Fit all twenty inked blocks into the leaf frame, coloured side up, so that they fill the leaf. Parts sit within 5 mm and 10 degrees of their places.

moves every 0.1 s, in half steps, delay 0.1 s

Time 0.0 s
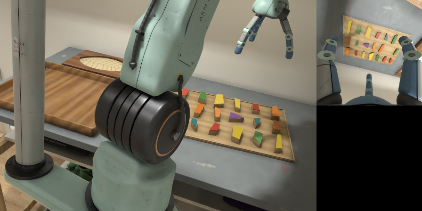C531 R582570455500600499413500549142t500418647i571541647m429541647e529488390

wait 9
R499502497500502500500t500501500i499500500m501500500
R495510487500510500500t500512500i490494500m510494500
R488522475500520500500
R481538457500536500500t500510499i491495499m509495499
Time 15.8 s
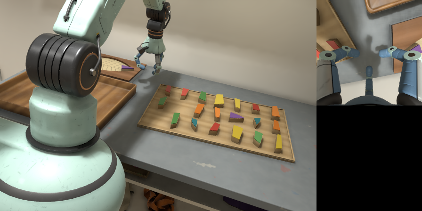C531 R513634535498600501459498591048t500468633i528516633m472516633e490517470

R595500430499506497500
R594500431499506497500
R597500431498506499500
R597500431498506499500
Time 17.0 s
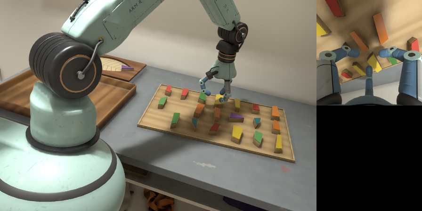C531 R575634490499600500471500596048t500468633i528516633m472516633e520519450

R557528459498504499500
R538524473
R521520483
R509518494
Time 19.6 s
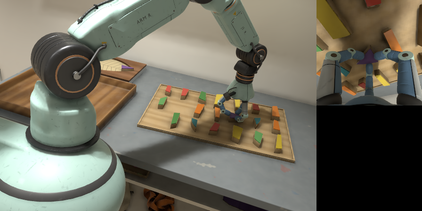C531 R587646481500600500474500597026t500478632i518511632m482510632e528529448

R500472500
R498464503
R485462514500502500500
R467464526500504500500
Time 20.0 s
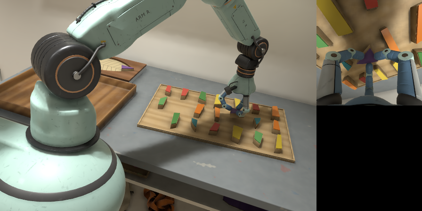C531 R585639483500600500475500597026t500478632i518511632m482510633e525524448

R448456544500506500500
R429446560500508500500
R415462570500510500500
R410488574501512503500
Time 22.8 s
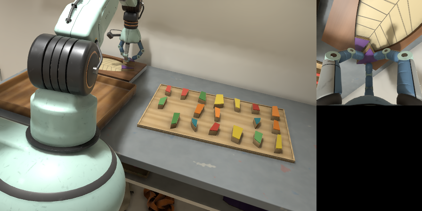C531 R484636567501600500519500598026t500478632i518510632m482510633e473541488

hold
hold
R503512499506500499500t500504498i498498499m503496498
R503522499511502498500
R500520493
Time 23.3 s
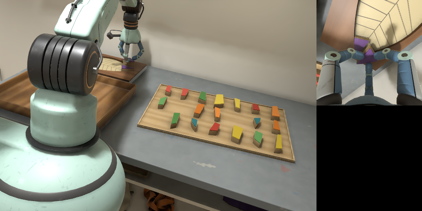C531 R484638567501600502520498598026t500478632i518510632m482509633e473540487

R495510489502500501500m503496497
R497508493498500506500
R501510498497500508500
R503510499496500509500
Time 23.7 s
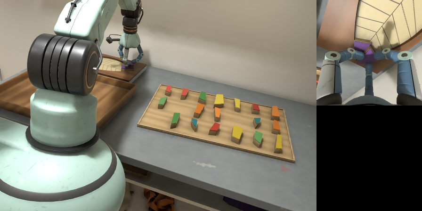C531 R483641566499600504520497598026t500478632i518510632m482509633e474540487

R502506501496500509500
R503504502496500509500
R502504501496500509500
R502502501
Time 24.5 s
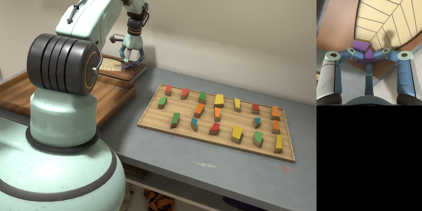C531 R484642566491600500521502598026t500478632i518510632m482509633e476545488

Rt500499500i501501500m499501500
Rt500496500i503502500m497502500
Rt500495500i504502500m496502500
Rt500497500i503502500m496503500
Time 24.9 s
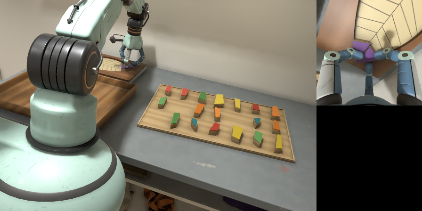C531 R484642566491600500521502598031t500475633i521511632m480511633e476544488

Ri502502500
hold
hold
hold
R500488500t500495500i505503500m495503500
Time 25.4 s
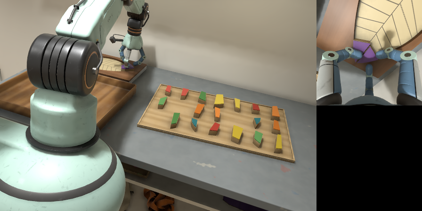C531 R484642566491600500521502598036t500474632i522513633m477513633e476544488

R502474497
R511464484
R526460467498502499500
R543468445
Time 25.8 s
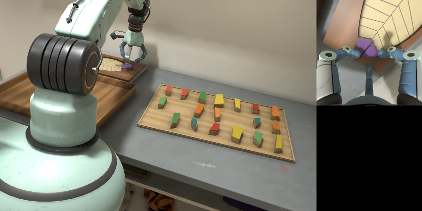C531 R486636563491600500521502598046t500469632i527515633m473516633e477537485

R557480428498504499500
R565492413499504497500
R569496407499504497500
R572498404497506498500
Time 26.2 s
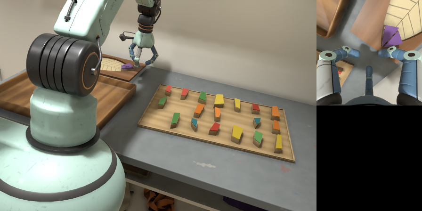C531 R500633545492600501524501597047t500469632i527516633m473516633e484522476

R573500405497506498500
R572500406498504496500
R572500406499504497500
R570500405499504497500
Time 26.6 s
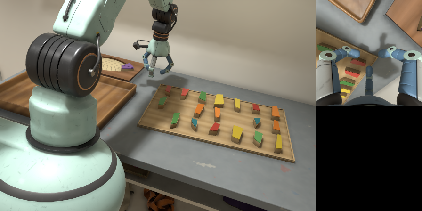C531 R515633524494600500527501596047t500469632i527516633m473516633e491512466

R570500405498506496500
R572500404
R573500405497504498500
R573500405498506496500
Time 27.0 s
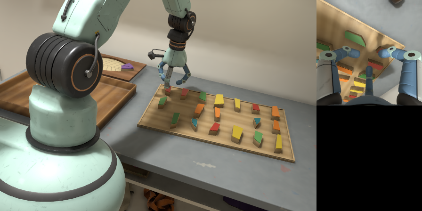C531 R531633503495600500531502595047t500469632i527516633m473516633e498507456

R572500404498506496500
R570500405499504497500
R570500405499504497500
R572500404498506496500
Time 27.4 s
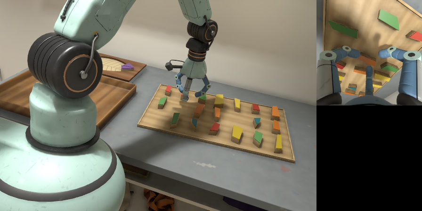C531 R546633482497600500534501594047t500469632i527516633m473516633e505504447

R572502404498506496500
R565518413
R556532427497504498500
R542532446
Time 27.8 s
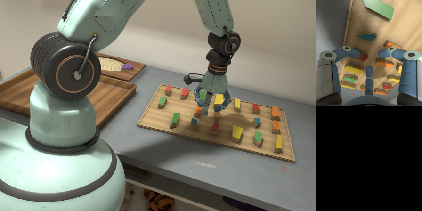C531 R560636464498600500538501593047t500469632i527516633m473516633e513505440

R529526462499502497500
R515522479
R507520490
R502514497
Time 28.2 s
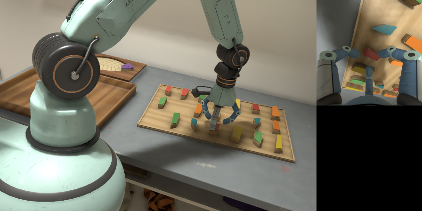C531 R564641458499600500538500592047t500469632i527516633m473516633e518508439

R500508500
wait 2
R500500500
hold
R500502500t500504500i496498500m504498500
R500512500
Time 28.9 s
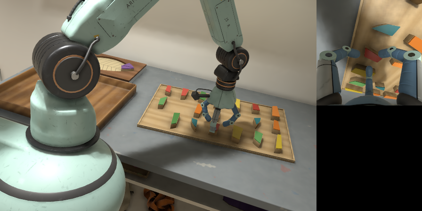C531 R564642458500600500538500592047t500469632i527516633m473516633e518509439

R500520500500502500500i496498500m505497500
R500520500t500506500i496498500m505497500
R500514500i496498500m505497500
Ri496498500m505497500
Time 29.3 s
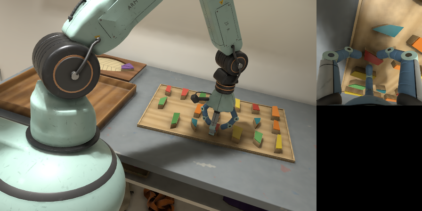C531 R564646458499600500539501592034t500475632i522513633m478512633e520511440

Rt500503500i496497500m505497500
Ri496497500m505497500
Rt500503500i496497500m505497499
Rt500503500i500501500m501500499
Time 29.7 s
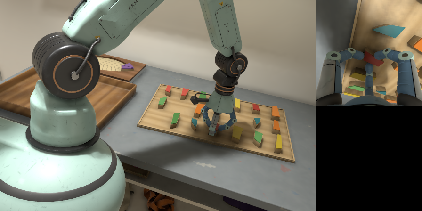C531 R564646458500600500539500592025t500479633i519510633m483509634e520511440

Rt500500499i497499498m503499498
Rt500502498i494497496m506497496
Rt500502498i493496496m507496496
Rm507497496
hold
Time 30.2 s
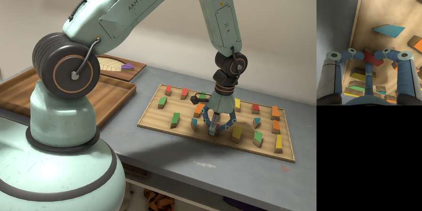C531 R564646458500600500539501592024t500479632i519510633m483508633e520511440

hold
R500492500m507498496
R500482500
R500470500
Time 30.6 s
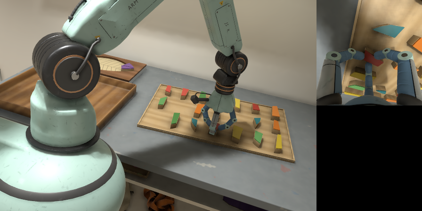C531 R564645458500600500539500592024t500479632i519510633m483508633e519510440

R498462503
R486464517500502500500
R473466535
R455456559500504500500m507499496
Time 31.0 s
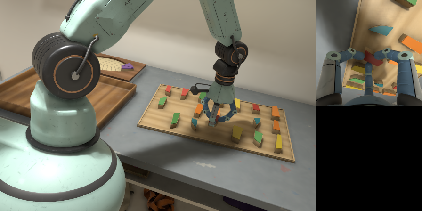C531 R561637462500600500540500592024t500479632i519510633m483508633e514505439

R439448577500506500500
R427464591499506502500
R424488596499508502500
R422500599502508501500
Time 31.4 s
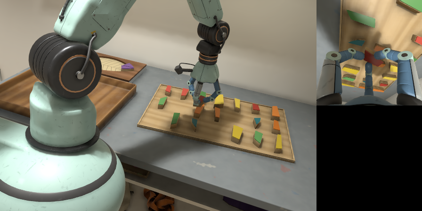C531 R547630480500600499545501590024t500479632i519510633m483508633e503501445

R422502599502508501500m507500497
R420500598502506501500
R420500598502506501500
R422500599502508501500
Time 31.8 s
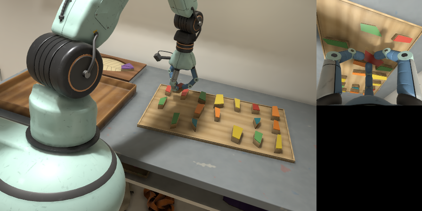C531 R530630501500600499549501587024t500479632i519510633m484508633e495503454

R421500601502508501500
R420502598502508501500
R420500598502506501500
R422500599502506501500
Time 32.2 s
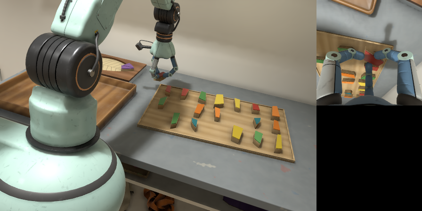C531 R513630523500600499554501584024t500479632i519510633m484508633e487509464

R423500597502508501500
R421500596502508501500
R421500596502506501500
R423500597502506501500
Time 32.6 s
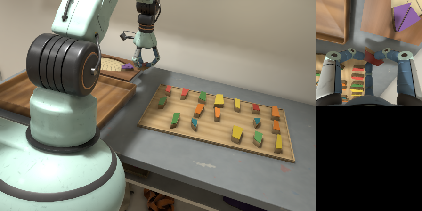C531 R496630544500600499559501581024t500479632i519510633m484508633e479518475

R424502596502508501500m507500497
R431506586502506501500i493496495
R438510576502506501500
R454516556
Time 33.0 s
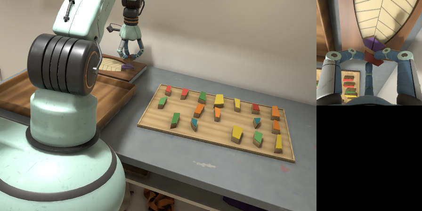C531 R481631563500600499563501578024t500479632i519510633m484508633e472533485

R468522539502502501500m507501497
R482522522
R493518510m507500497
R499512504i492498496
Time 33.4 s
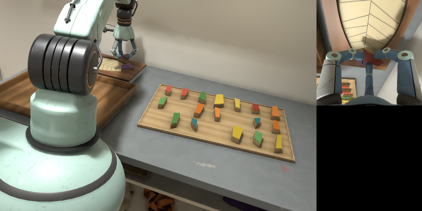C531 R476635569500600499564501577024t500480632i520509632m484509633e469542488

R502510501t500501499
hold
hold
hold
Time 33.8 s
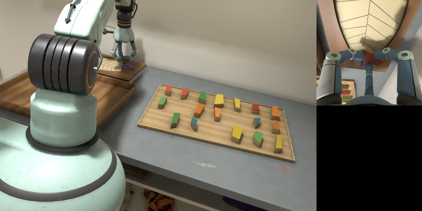C531 R476636569500600499564501577024t500480631i520509632m484509633e469543489

Ri491498496
Rt500501500
R501506498510500500500i491499496
R501512496516500501500
R501514496513500502500
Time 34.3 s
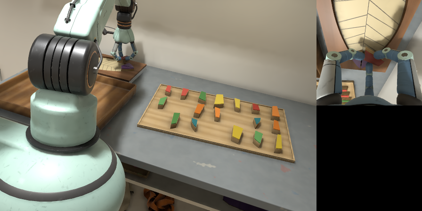C531 R476638569499600506564496577024t500480632i519509633m484509633e470538487

R501516498m508499496
R502514497
R501510491496498502500
R502506494495500504500
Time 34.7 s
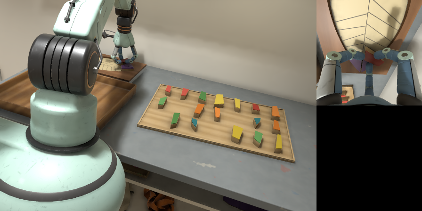C531 R477641568498600507563496577024t500480632i519509633m484509633e470538487

R501508498495500507500m508498496
R502508501493500507500
R503504502490500510500i491499496
R503500502489500512500
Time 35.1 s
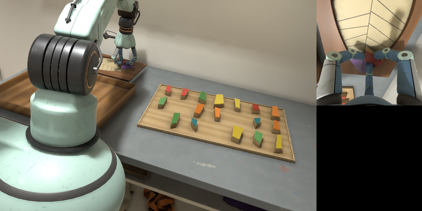C531 R477642568493600502564503577024t500480632i519509633m484509633e472543488

R503500502490500510500
R503500502494500505500
Rt500499500
Ri491500496
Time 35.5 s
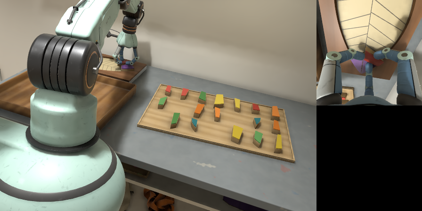C531 R477642568488599497563510577024t500480632i519509632m483509633e474548490

hold
Rt500502499i493498497m507497496
Rt500501499i495499498m504499497
Rt500498500i499502499m499502498
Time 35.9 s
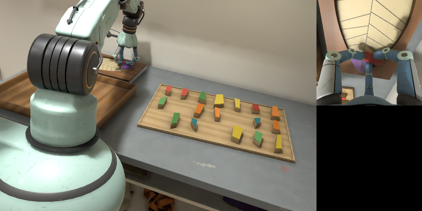C531 R477642568488599497563510577024t500479632i519509632m483508633e474548490

Rt500496501i502503500m496504499
Ri503504500m495504500
hold
hold
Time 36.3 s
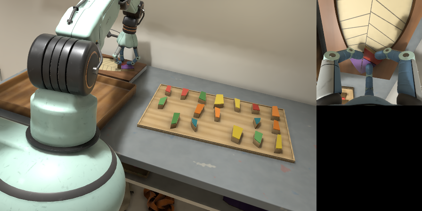C531 R477642568488599497563510577032t500476633i521512632m479512633e474548490

hold
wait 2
R500488500t500492501i507504501m493504501
R501472498
R517464490500496500500
